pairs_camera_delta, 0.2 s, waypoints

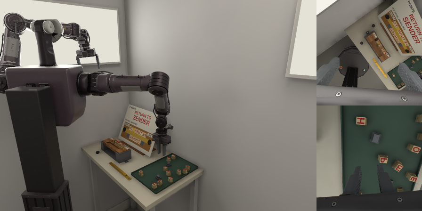R 21 292 1255, 1 96 28, 78 17 -60, 28. L -455 -251 1347, 11 91 39, 99 -12 0, 110. Base. Camera 738, -1 -96 -28

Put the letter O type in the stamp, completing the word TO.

R: position x=+52 y=+36 z=-29 rotation rx=+0.1 ry=+11.4 rz=+3.0 | L: position x=+0 y=+1 z=+0
